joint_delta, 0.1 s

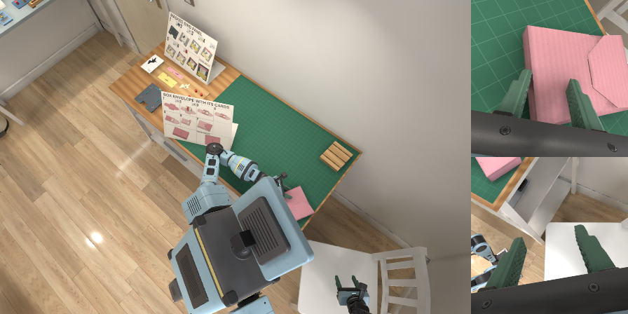R joints 108 79 -62 117 -66 68 -28, 473 -285 1020, 29 61 -74, 91 -42 1, 60. L joints 69 61 -51 135 -135 62 53, 480 188 855, 58 -39 -72, -33 -91 23, 44. Torso joints 362. Base. Camera 113 -145 2399, 12 39 -91, 91 -42 -6

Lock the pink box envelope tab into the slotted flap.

R500499500501498500502500 L509504506504516509497500 B500500500
